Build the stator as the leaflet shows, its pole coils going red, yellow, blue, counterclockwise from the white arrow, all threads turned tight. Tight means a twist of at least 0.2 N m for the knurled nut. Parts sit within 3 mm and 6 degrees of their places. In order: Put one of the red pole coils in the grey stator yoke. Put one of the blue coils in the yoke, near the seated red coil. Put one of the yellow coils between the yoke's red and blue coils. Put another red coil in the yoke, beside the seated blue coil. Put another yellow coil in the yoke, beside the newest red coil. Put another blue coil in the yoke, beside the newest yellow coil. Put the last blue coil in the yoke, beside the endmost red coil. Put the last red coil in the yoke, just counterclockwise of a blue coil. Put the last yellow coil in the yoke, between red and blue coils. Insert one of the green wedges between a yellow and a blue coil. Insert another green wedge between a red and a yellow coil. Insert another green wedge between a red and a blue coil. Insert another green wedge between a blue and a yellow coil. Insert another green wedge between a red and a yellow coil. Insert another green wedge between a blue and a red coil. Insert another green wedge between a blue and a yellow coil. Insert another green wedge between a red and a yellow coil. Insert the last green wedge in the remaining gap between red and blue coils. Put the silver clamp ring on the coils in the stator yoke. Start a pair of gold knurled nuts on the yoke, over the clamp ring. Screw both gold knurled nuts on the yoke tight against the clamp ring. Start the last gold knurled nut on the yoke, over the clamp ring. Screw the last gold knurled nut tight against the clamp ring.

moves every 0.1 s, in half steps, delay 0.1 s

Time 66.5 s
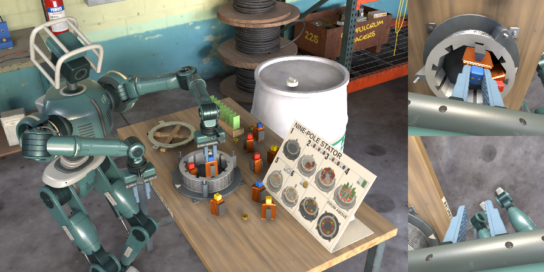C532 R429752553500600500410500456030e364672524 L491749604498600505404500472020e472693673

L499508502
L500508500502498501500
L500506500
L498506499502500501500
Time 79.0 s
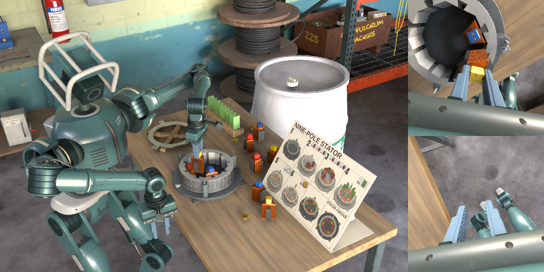C532 R448752508500600500409500458030e384672480 L480743604499600501460500408022e484692678

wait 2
L501500498
L501504498
L501506498
L501504498
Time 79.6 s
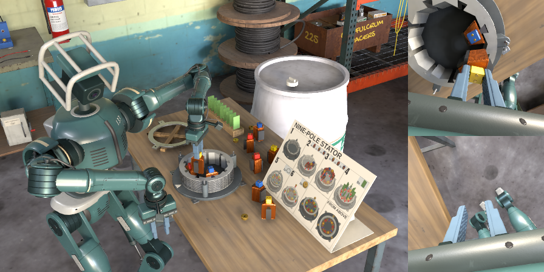C532 R448752508500600500409500458030e384672480 L480744604500600501460500408022e484693678

L501504498
L501506498
L501508498
L500508500
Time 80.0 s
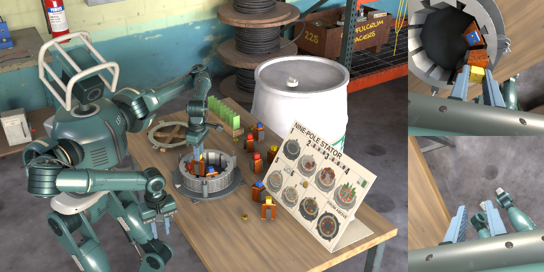C532 R448752508500600500409500458030e384672480 L481746604499600501460501408022e484693678

L500508500
L500506500
L500506500
L500508500
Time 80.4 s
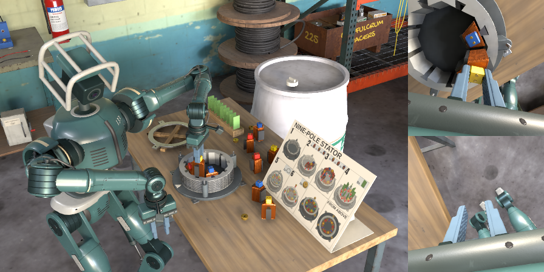C532 R448752508500600500409500458030e384672480 L481749604499600501460500408022e484694678

L498508499
L497508501498500499500
L497508501
L499508502499500497500
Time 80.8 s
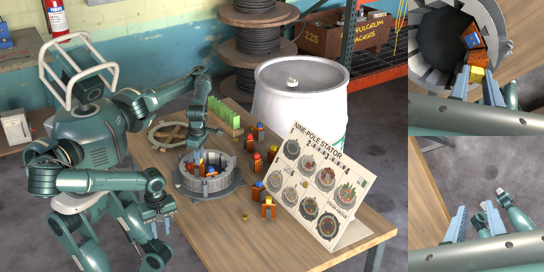C532 R448752508500600500409500458030e384672480 L480751604500600500460500408022e484695678

L500508500
L498508499
L498508499
L500508500
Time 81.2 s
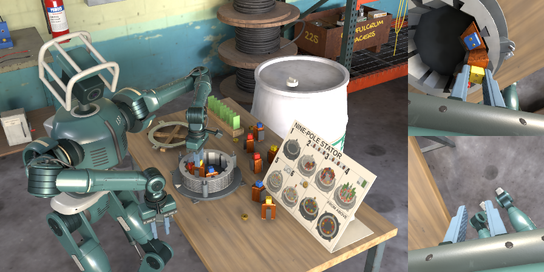C532 R448752508500600500409500458030e384672480 L480754604501600500460501408022e484696678

L500508500
L500508500
L500508500
L500508500
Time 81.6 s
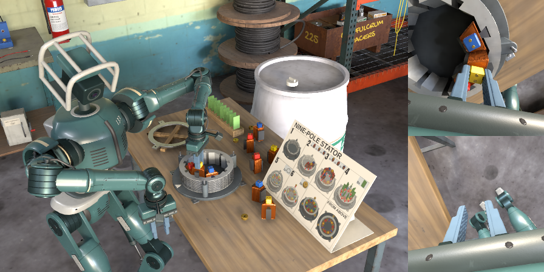C532 R448752508500600500409500458030e384672480 L480756604501600500460501408022e484697678

L500508500
L500508500
L500506500
L500506500
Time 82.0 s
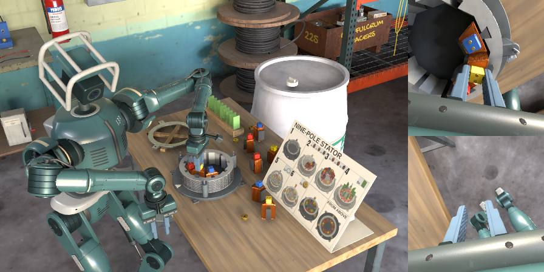C532 R448752508500600500409500458030e384672480 L481759604501600500460501408022e485698678

L500508500
L500510500
L500508500e500496500
L500506500
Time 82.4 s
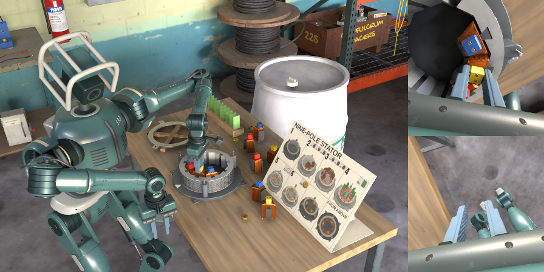C532 R448752508500600500409500458030e384672480 L480761604501600500460501408022e485698678

L500502500
hold
hold
L500502500500500500510
L500502500500500500508
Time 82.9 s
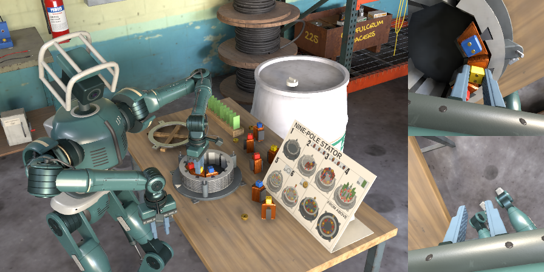C532 R448752508500600500409500458030e384672480 L480762604501600500460501408022e485698678

hold
hold
L498492499
L498478499
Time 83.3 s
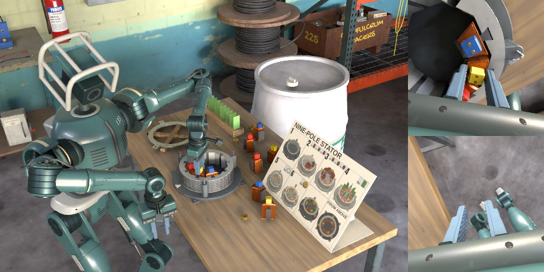C532 R448752508500600500409500458030e384672480 L481762604501600500460501408030e485698678

L503454502500504500500
L515426506500510500500
L540422515500520500509
L575442530500534500500
